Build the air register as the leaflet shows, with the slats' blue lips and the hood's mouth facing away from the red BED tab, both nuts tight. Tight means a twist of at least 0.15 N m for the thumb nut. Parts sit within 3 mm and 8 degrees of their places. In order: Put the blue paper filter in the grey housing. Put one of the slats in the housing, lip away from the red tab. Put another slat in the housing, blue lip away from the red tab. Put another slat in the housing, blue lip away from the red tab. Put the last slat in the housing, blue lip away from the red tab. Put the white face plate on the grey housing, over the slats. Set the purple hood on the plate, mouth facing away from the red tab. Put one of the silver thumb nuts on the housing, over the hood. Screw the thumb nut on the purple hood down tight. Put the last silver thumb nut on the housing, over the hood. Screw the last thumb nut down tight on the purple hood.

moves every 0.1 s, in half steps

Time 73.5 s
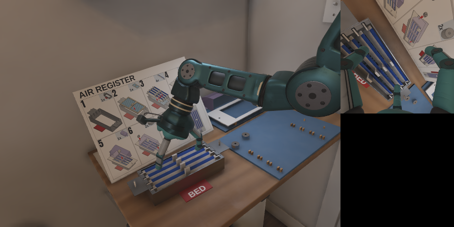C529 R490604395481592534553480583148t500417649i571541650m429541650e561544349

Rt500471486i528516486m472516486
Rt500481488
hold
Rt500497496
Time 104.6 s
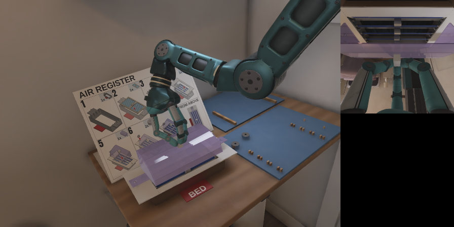C529 R496591385531577444594468509005t500485651i512507651m497502651e544546375

R498500508
R498500506498502500500
hold
hold
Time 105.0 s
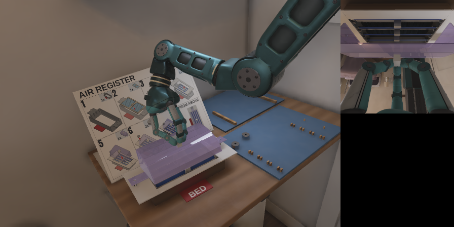C529 R495591386531576443594468508005t500485651i512507651m497502651e543545376

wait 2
Rt500517491i479486486m518490486
Ri479486486
Ri479486485
Ri479486485
Ri479486485
R500502502i479486486m517490486
Ri479486486
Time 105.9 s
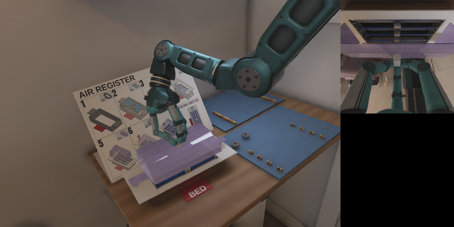C529 R496591386531576443594468508005t500485651i512507650m497502651e543545376

R498504502i479486486
R498506502i479486486
R500508500i479486486
R500508500i479486486
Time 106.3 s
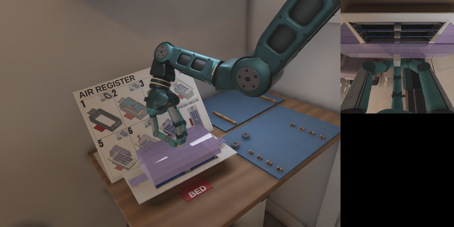C529 R495593386531576443594468508005t500485651i512507650m496502651e543545376

R502506498i479486486m517490487
R502506496i479486486
R504508494i479486486
R504508494i479486486
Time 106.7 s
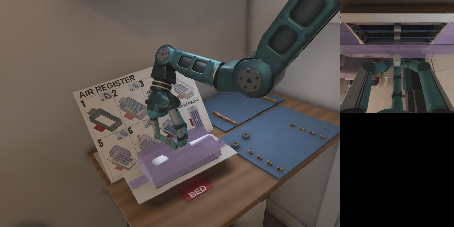C529 R496594385531576443594468508005t500485651i512507651m496502651e544545376

R504508494i479486486
R502508494i479485485
Ri479485485
Ri479485485m518489486
Ri480485486m518489486
Ri480485486m518489486
Ri480485486m518489486
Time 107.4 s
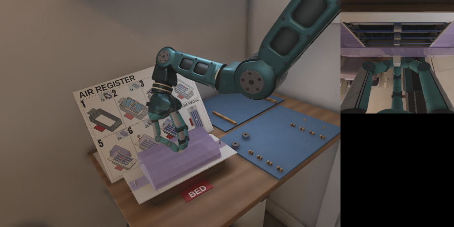C529 R496596384531577443594468508005t500485651i512507650m496502651e545546375

Ri480485485m518489486
Ri480485485m518489486
Ri480485485m518489486
Rt500513494i484489490m514492490
R500502500t500504498i494496497m505497497
R500504500t500499500i501500500m499500500
Rt500499500
Rt500498500i501501500m499501499
Rt500498500i502501500m498501499
Rt500496500i503502500m497502500
